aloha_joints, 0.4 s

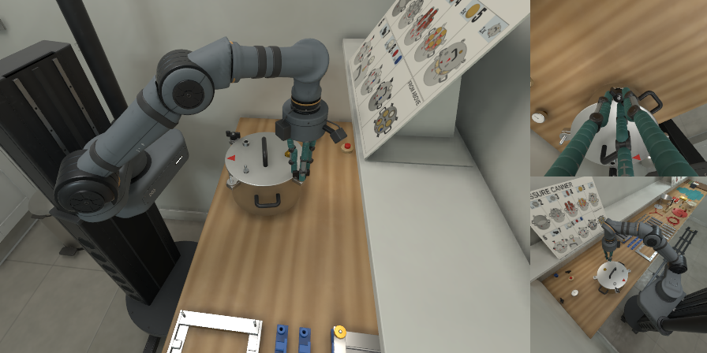R joints 60 -98 47 53 -29 96 166, 509 154 164, 0 0 -100, 40 -92 0, 23. Torso joints 718. Base. Camera 626 -389 712, -26 65 -72, 94 34 -4
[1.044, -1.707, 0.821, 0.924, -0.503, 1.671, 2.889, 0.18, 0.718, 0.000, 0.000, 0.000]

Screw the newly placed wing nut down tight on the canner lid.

[1.035, -1.694, 0.815, 0.922, -0.508, 1.682, 2.882, 0.41, 0.718, 0.000, 0.000, 0.000]
